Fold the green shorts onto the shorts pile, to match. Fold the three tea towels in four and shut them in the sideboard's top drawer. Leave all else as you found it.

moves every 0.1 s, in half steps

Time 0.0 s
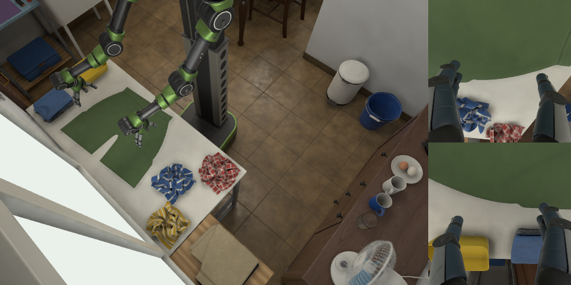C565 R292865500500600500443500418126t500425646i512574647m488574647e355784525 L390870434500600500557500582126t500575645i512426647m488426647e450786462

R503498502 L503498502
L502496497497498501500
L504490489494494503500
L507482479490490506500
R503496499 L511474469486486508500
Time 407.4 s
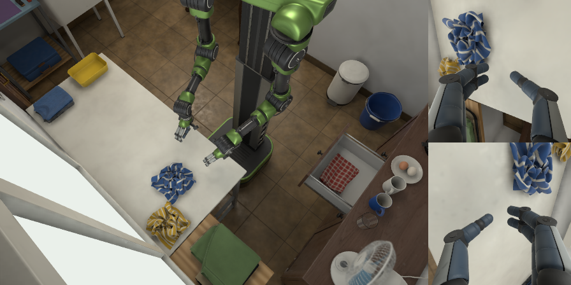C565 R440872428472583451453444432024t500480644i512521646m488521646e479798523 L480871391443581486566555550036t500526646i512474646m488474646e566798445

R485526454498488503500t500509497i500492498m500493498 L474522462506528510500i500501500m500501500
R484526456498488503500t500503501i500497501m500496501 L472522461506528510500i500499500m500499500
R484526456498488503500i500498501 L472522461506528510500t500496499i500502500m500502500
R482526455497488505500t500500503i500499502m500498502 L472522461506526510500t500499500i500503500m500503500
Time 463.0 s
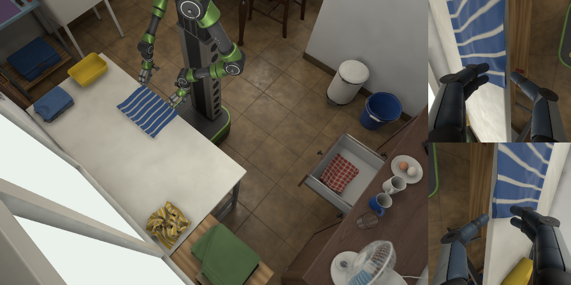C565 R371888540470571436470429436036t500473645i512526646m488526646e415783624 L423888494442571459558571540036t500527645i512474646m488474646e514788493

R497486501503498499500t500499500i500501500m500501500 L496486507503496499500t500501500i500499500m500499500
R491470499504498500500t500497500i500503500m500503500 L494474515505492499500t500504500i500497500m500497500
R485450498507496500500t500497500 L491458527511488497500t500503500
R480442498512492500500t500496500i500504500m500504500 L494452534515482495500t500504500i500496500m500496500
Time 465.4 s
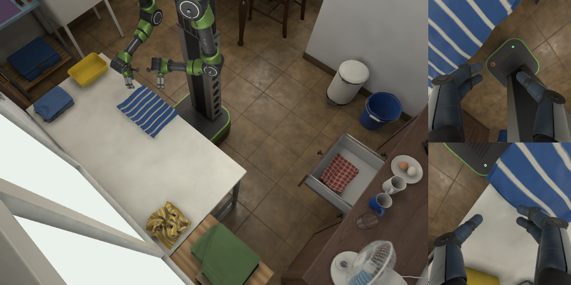C565 R352881534503600493507493400058t500462645i512537646m488537646e398798590 L401880534490599491498509600058t500538645i512463646m488463646e487798498

R470492476517494498500 L471498534516482488500
R479492481513496498500 L478498526512486491500
R488494489
R496496495504498500500
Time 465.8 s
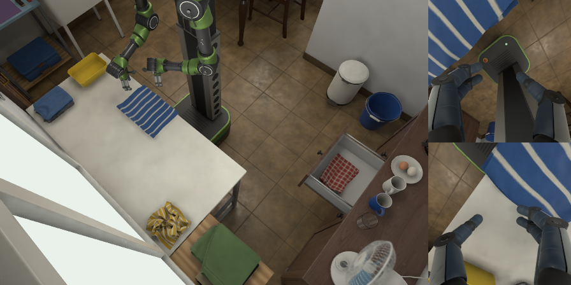C565 R348880531504600500509500400058t500461645i512537646m488537646e393799583 L397880538496600497491502600059t500538645i512463646m488463646e481798500

L501500503502498501500
hold
hold
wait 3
R502500504 L503500502
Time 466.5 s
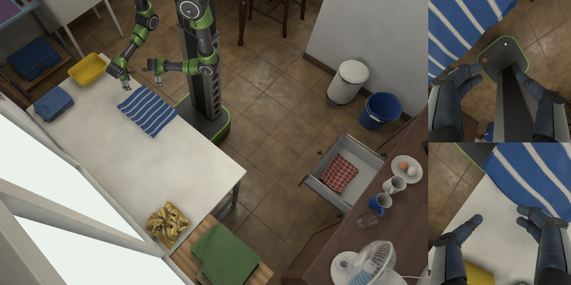C565 R348880531504600501509501400058t500461645i512537646m488537646e393799582 L397880538496600498490502600059t500538645i512463646m488463646e481798500

hold
hold
R502500501
hold
hold
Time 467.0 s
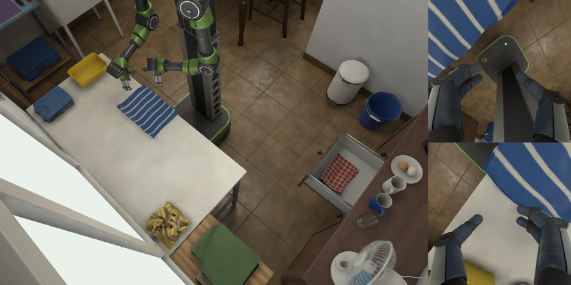C565 R348880532504600501509500400058t500461645i512537646m488537646e393799582 L398880538496600498490502600059t500538645i512463646m488463646e481798500

B500499503
B501498511
B503495523
B504493535
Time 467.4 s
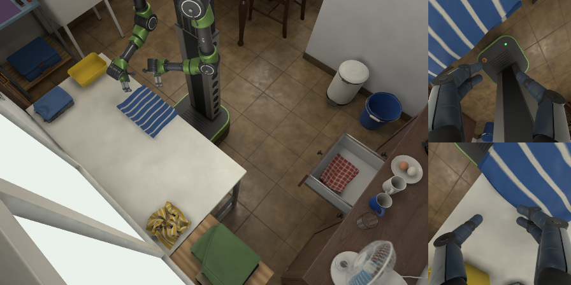C565 R348880528503600501514500401058t500461645i512537646m488537646e391799581 L397880536495600498486502599059t500538645i512463646m488463646e482798502

B506490546
B507488555
B508486563
B508486570
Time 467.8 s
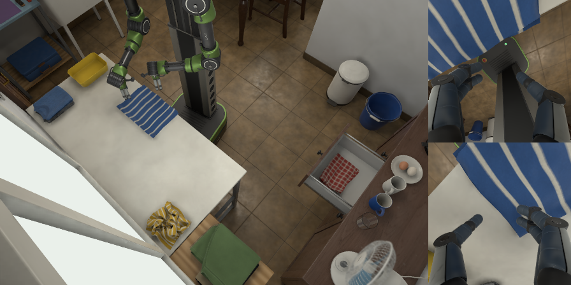C565 R348880513503600502531500405058t500461645i512537646m488537646e382799573 L395880530496600497469502595059t500538645i512463646m488463646e484798510

B509485574
B510484577
B510484578
B510484576
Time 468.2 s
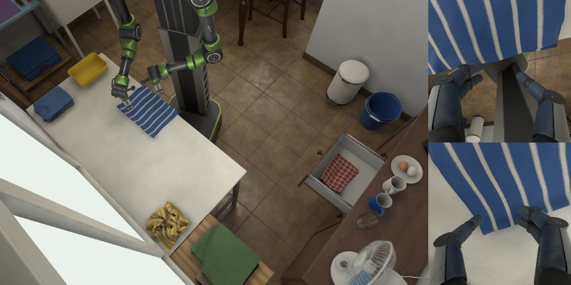C565 R352880493503600502552501415058t500461645i512537646m488537646e372799560 L394880520497600496448502585059t500538645i512463646m488463646e486798521

B509485572
B508486567
B507487561
L503498502 B506489552
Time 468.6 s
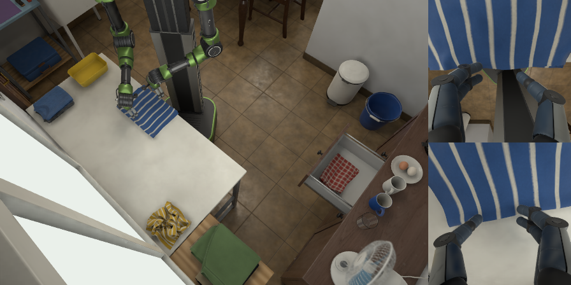C565 R359881477502600503568501426058t500461645i512537646m488537646e365799546 L395880512498600496432502573059t500538645i512463646m488463646e485798532

B505491542
B504494531
B502496519
hold
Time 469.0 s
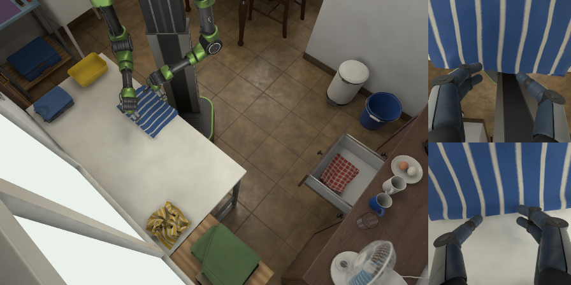C565 R363881471502600503574501432058t500461645i512537646m488537646e363799539 L396880509498600496426502568059t500538645i512463646m488463646e484798537

hold
B500500500
R502502501 L500502500
R502508501 L498508499
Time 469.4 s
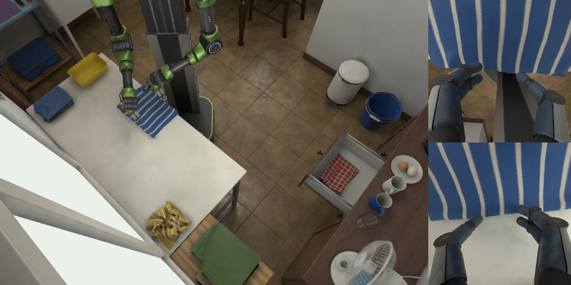C565 R363881471502600503574500432058t500461645i512537646m488537646e363799539 L396880509498600495426502568059t500538645i512463646m488463646e484798537

R502514501 L497514498
R503518502 L497518498
R503520502 L497522498
R503522502 L496524495
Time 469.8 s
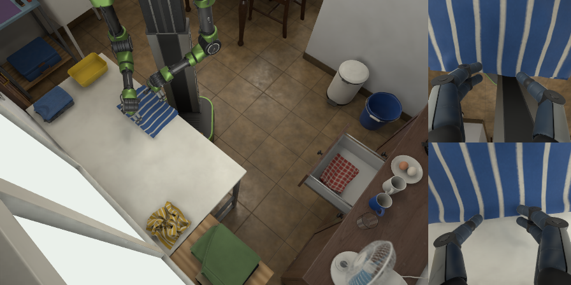C565 R364884471502600503574501432058t500461645i512537646m488537646e363799538 L396884508498600496426502568059t500538645i512463646m488463646e482799536

R505526503 L496526495
R506526501 L496526495500502500500
R504526500 L495524497
R504522500 L495522497
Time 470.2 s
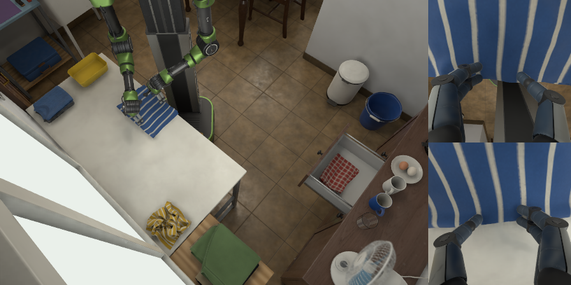C565 R364888471502600503573501432058t500461645i512537646m488537646e363799536 L395888507498600496427502568059t500538645i512463646m488463646e480799535

R503518502498502499500 L497518498
R502512504 L498514499
R501506503 L500508500
Rm500501500
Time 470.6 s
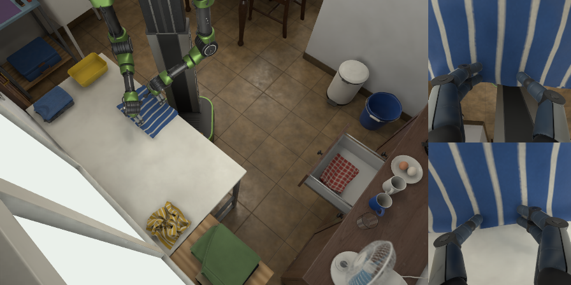C565 R365890471503600502573500432058t500461645i512537646m488537646e363799535 L394890507498600496427502568059t500538645i512463646m488463646e478799534

hold
R502500501
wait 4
R501502503 L499502502
R501504503 L500504500
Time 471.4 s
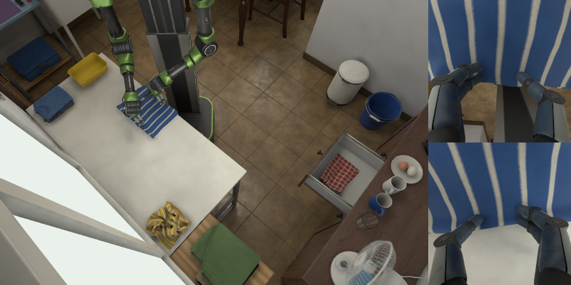C565 R365891472503600502573500432059t500461645i512537646m488538646e364799535 L394891507498600496427502568059t500538645i512463646m488463646e478799534

R501506503 L500506500
R500506500 L500506500
R500506500 L499506502
L501506503
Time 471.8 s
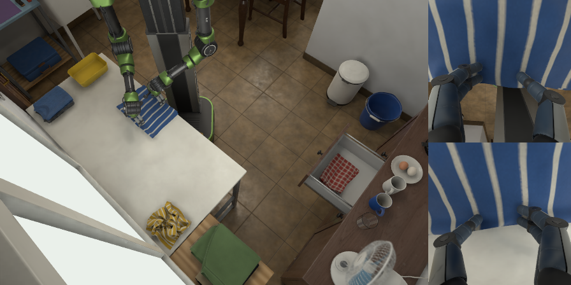C565 R365892472503600502573500432059t500461645i512537646m488537646e364799535 L394891507498600496427502568059t500538645i512463646m488462646e477799534

Rm500501501
Lt500501500
Lm500500501
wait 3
Lt500502501
Rm500502501
Rt500500501
Lm500500501
hold
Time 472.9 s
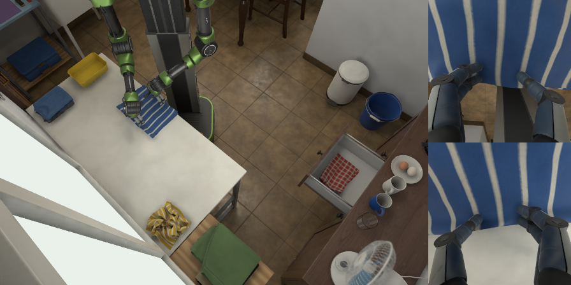C565 R365891472502600502573500432059t500461646i512537646m488537646e364799535 L394891507498600496427502568059t500539646i512463646m488462647e477799534

Rm500502501
L502506501
hold
Rm500503501
Lt500502500m500499501
Rt500502499i500499500m500499500 Lt500498499i500501500m500501500
Rt500506499i500496500m500496500 L502504501t500494499i500504500m500504500
R500504500t500509498i500493499m500493499 Lt500490498i500507499m500507499
Rt500509499 Lt500490499i500508499m500508499
Rt500509498i500493499m500491499 L502506501t500491499i500508499m500510499
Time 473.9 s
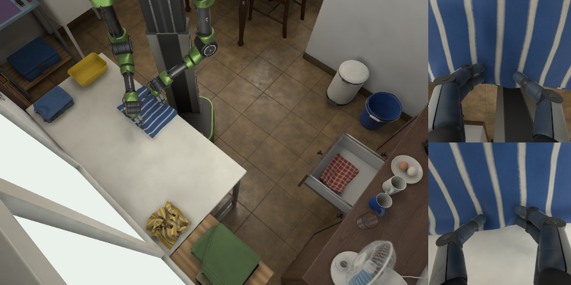C565 R365892471503600502573499432047t500469644i512532645m488533646e364799535 L394891507498600495427502568046t500531644i512468646m488467646e477799534

Rt500505500i500495500m500494500 Lt500495500i500505500m500507500
R500504504i500497501 L501504503t500498500
Rt500500501 L501504503
Rm500498501 Lt500500501m500502501
Rt500499501 L501506503t500501501i500500501m500501501
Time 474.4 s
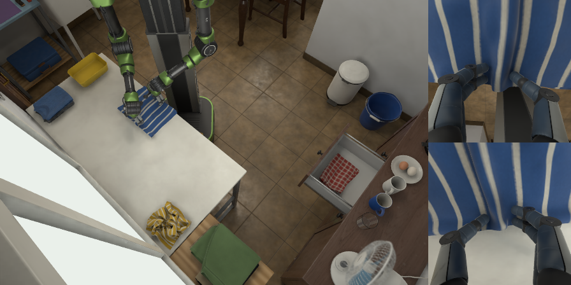C565 R365892471503600502573499432037t500473645i512527646m488528646e364799535 L394892507498600495427502568036t500526645i512473646m488472645e477799533

Rm500499501
Rt500497501i500501501m500501501 Lt500503501i500498501m500499501
Rt500495501i500504501m500503501 Lt500506501i500496500m500497501
Rt500494501m500504501 L501504503t500507501i500495500m500496501
Rt500494501i500505500m500505501 Lt500507501m500495501
Rt500495501i500505500 Lt500506500m500495501
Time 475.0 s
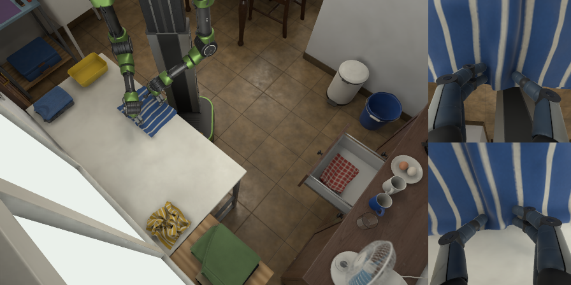C565 R365892471503600502573500432043t500469645i512529647m488529646e364799535 L394891507498600496427502568044t500531645i512469646m488471646e477799534

R501504503t500495501m500505501 L502506501t500505500m500495501
Ri500503500m500505501 Lm500495501
Rt500501500i500499500m500500501 Lt500499500i500501500m500499501
Rt500506499i500495500m500496500 Lt500492499i500505499m500504500
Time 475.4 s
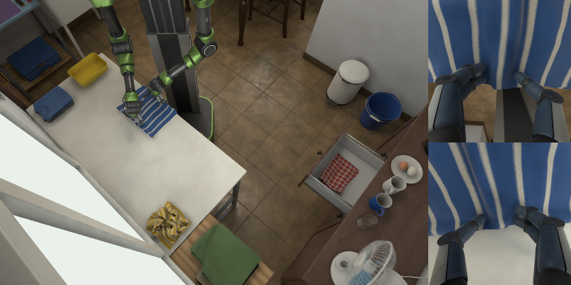C565 R365891472502600502573500432047t500468646i512532646m488531646e364799535 L394891507498600496427502568048t500534645i512469646m488470646e477799533

Rt500511498i500492499m500493499 Lt500485497i500511498m500509499
R499504502t500512497i500491498m500491498 Lt500482496i500513497m500513498
Rt500511497i500491498m500490498 Lt500485496i500512498m500513498
Rt500505499i500494499m500494499 Lt500493498m500508499
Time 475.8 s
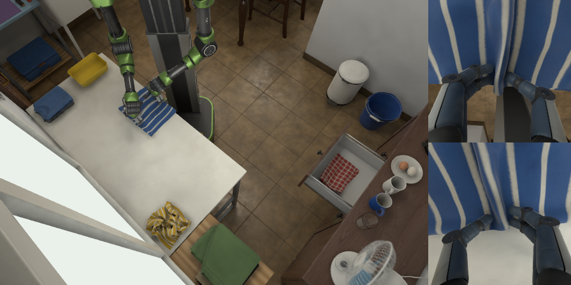C565 R365892471503600502573500432024t500481642i512522645m488522644e364799535 L394892507498600496427502568016t500515641i512482644m488482644e477799533

R501502503t500501501i500498501m500498501 Lt500499501i500503501m500503501
R501502503t500498502 L501504503t500503503i500500502m500500502
R501504503i500501501 Lt500504503i500498502m500499502
L502506501m500498502
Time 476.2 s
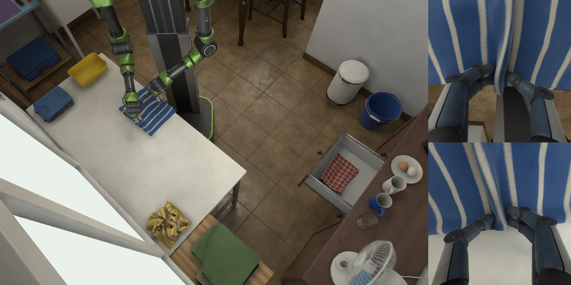C565 R365892471503600502573500432023t500480644i512521645m488520645e364799535 L394892507498600496427502568017t500517643i512483645m488484644e477799533

Rt500498501m500501501
hold
Rt500497501i500502501 Lt500503501i500498501
Rt500496501i500503501m500503501 L502506501t500505502i500496501m500495502
R501504503t500494502i500504501m500505502 Lt500508502i500493501m500492502
Rt500493502i500505501m500506502 Lt500509502i500491501m500490502
Rt500493502i500505501m500506502 L503506502t500509501i500492501m500490502
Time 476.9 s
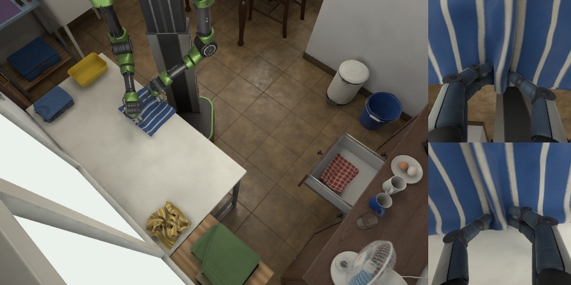C565 R365892471502600502573500432028t500477645i512524646m488522646e364799535 L394892507498600496427501568027t500523645i512477646m488479645e477799533

Rt500493501i500504501m500506501 L503506502t500508501i500493500m500491502
Rt500493501i500503501m500507501 Lt500507501i500495500m500492502
R499504502 Lm500492502
Rt500500501i500499500m500501501 Lt500501500i500500501m500497501
Rt500507499i500496499m500495500 L503506502t500491498i500508499m500505500
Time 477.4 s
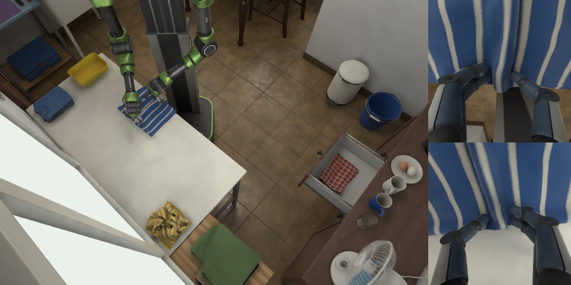C565 R365891472502600502573500432036t500473645i512526647m488526646e364799535 L394892507498600496427501568037t500528645i512472646m488475645e477799533

Rt500513496i500491497m500490498 Lt500482495i500515497m500512498
Rt500515495i500489497m500488497 Lt500477492i500518495m500517496
Rt500513496i500490498m500489498 L501504503t500482493i500515495m500515496
Rt500506499m500494499 Lt500492498i500508498m500509498
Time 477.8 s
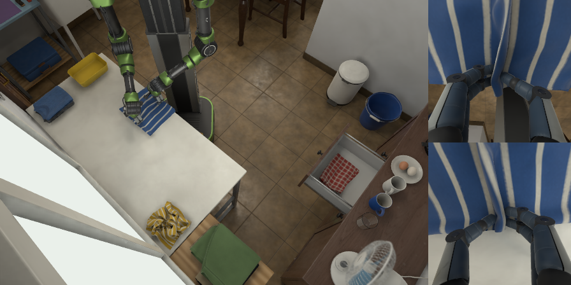C565 R365892471503600502573500432011t500487641i512515644m488515644e364799535 L394892507498600496427502568001t500507638i512489642m488489642e477799534

R502502501t500500502i500498501m500498501 L499502502t500501503i500501501m500502501
R502504501t500497502i500501501m500501501 L501504503t500504504i500498502m500499502
Rt500496503i500502502m500502502 Lt500505504i500498502
L502506501t500505503i500498502m500498502
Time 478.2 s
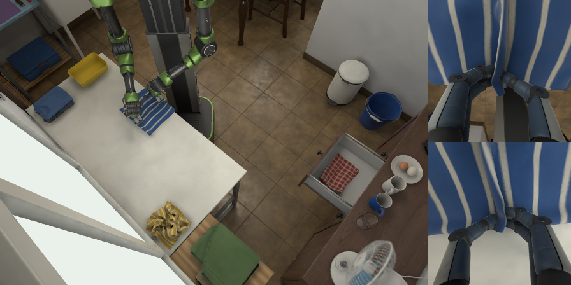C565 R365892471503600502573500432007t500488642i512514645m488512644e364799535 L394892507498600496427502568004t500510642i512488644m488489643e477799533

Rt500496503i500502502m500503502 Lt500504502m500497502
Rt500496502i500502501 Lt500504502i500498501
Lt500504502m500497502
Rt500494502i500503501m500504502 L502506501t500506502i500496501m500495502
Rt500492502i500505501m500506502 Lt500509503i500494502m500492503
R498504503t500492502i500506501m500507502 Lt500510503i500493502m500491503
Rt500492502i500506501m500507502 L502506501t500510503i500493502m500491503
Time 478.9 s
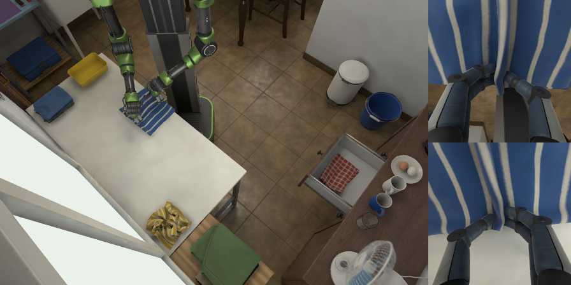C565 R365892471502600502573500432015t500484644i512516646m488515645e364799535 L394892507498600496427501568012t500514644i512484646m488487645e477799533

Rt500493502i500505501m500507502 L503506502t500510502i500494501m500491503
Rt500494502i500505501m500507502 Lt500509502i500495501m500491503
Rt500494502m500507502 Lt500508502i500496501m500491503
Rt500499501i500500501m500502501 L503506502t500501501i500501500m500497502
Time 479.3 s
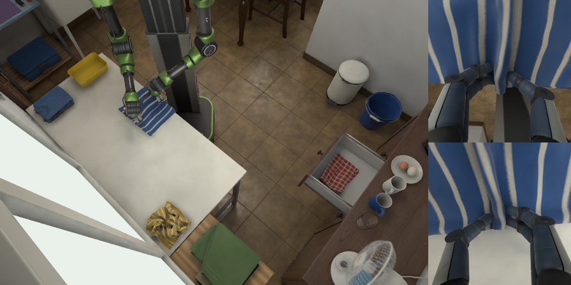C565 R365892471502600502573500432023t500480645i512521646m488519646e364799535 L394891507498600496427501568024t500521645i512479647m488482646e477799534

Rt500505498i500495499m500496499 Lt500494498i500506498m500503499
R501504503t500511496i500490497m500491498 Lt500488496i500511497m500508498
Rt500513495i500489496m500489497 Lt500486495i500511496m500509497
Rt500515494i500488496m500488496 Lt500486494i500512496m500511497
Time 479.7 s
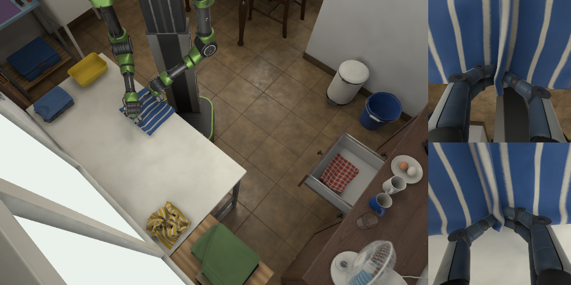C565 R365892472503600502573500432005t500490641i512512644m488511644e364799535 L394892507498600496427502568003t500510641i512489644m488489643e477799534

R499502502i500490497m500490497 Lt500490496
R500502500t500506498i500493498m500494498 L501504503t500495499i500505499m500505499
R500504500t500502500i500496499m500497499 Lt500499501i500502500m500502500
Rt500499502i500499501m500499501 Lt500501502i500500501m500501501
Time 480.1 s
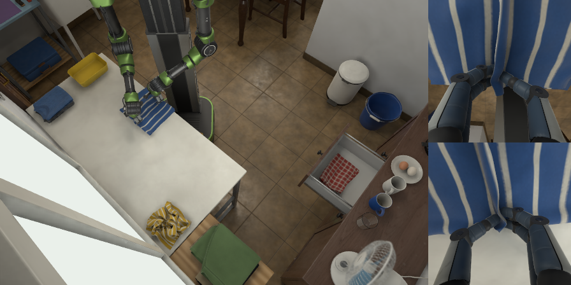C565 R365892471503600502573500432000t500493640i512510644m488509644e364799535 L394892507498600496427502568000t500508641i512490644m488490644e477799533

Rt500497503i500501501m500501501 L502506501t500503502i500499501m500500501
Rt500496503i500501501 Lt500504502i500499501m500499502
Rt500496503i500501501m500502501 Lt500504502i500499501m500498502
Rm500501501 Lt500503502
L501506503
Rt500500501i500498499m500498500 Lt500499500i500501500m500500501
Rt500504499i500494498m500495499 Lt500495498i500505498m500504499
R499504502t500509496i500489496m500490497 L502506501t500489495i500510496m500509497
Rt500515493i500485494m500486494 L502504501t500484492i500514494m500514495
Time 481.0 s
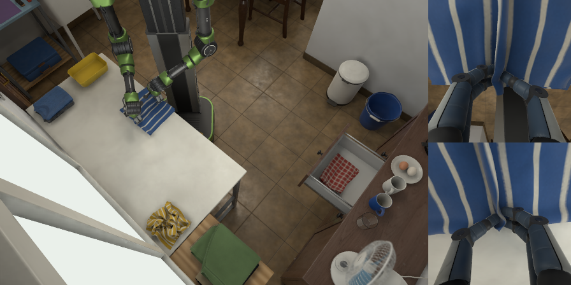C565 R365892471502600502573500432000t500493642i512510645m488509645e364799535 L394892507498600496427502568000t500508642i512491645m488491644e477799533

Rt500517491i500484493m500484493 Lt500482490i500515493m500515494
Rt500517491i500484493
Rm500484493 L503506502t500482490i500515493m500514494
Rt500517491
Ri500485493
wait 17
R502494501 L502496504
R502484501 L502486504
